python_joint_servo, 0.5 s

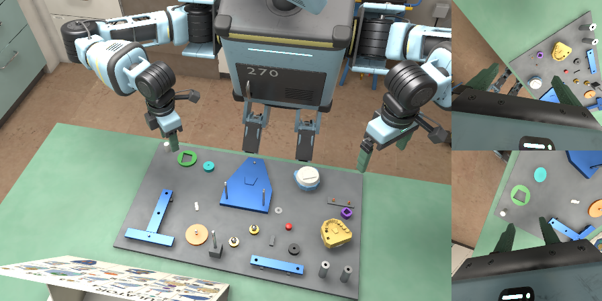R joints 124 59 -90 125 -79 94 -68, 394 -254 1035, -1 0 -100, 71 70 0, 50. L joints 147 57 -104 116 -67 96 -78, 413 273 1120, 0 0 -100, 70 -72 0, 110. Torso joints 440. Base. Camera 1042 96 1843, -61 -18 -77, -23 97 -5
right.servo_j([2.169, 1.032, -1.577, 2.186, -1.386, 1.649, -1.187])
right.gripper.move(0.050)
left.servo_j([2.572, 0.995, -1.819, 2.019, -1.166, 1.672, -1.366])
left.gripper.move(0.110)
torso.move(0.440)
base.move(0.000, 0.000, 0.000)

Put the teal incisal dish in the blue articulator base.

right.servo_j([2.030, 0.813, -1.660, 2.244, -1.562, 1.505, -0.910])
left.servo_j([2.570, 0.995, -1.820, 2.020, -1.168, 1.670, -1.366])
